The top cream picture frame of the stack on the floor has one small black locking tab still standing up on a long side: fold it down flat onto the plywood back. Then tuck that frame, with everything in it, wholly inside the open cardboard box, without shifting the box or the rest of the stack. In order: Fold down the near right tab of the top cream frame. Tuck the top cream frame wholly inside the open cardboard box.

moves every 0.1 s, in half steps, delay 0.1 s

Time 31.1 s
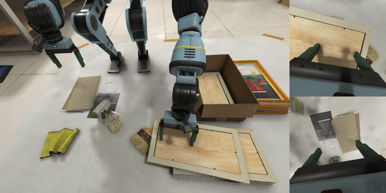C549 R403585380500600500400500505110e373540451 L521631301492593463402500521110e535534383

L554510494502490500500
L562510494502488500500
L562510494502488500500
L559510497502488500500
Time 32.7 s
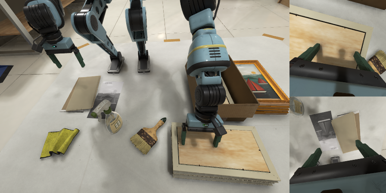C549 R403585380500600500400500505110e373540451 L542629298496593463400500509110e540530378

L494436520502500500500
L492424527504500499500
L490418535510500500500
L488418546516500498500
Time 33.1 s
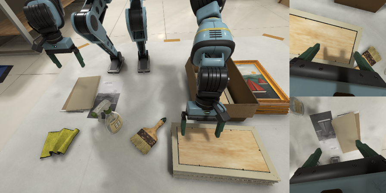C549 R403585380500600500400500505110e373540451 L540614303497594465400500509110e551533391

L488418552520500499500
L487420558522500499500
L488430552520500499500
L491446539516500498500
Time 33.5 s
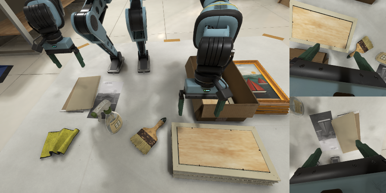C549 R403585380500600500400500505110e373540451 L537597315498598478400500509110e560531399

L495468524512500499500
hold
hold
L500500500
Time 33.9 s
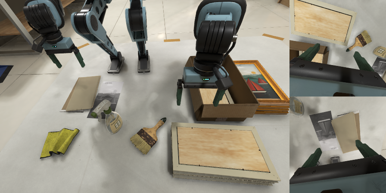C549 R403585380500600500400500505110e373540451 L536591319499599485400500509110e563529400

hold
hold
hold
hold
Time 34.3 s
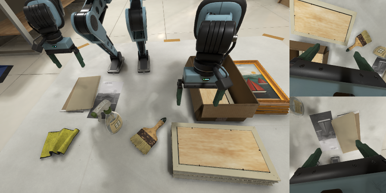C549 R403585380500600500400500505110e373540451 L536591319499599485400500509110e563529400

hold
hold
hold
hold
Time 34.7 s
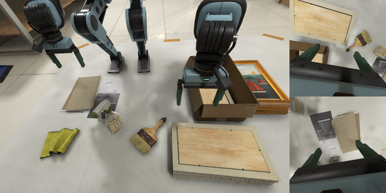C549 R403585380500600500400500505110e373540451 L536591319499599485400500509110e563529399

done
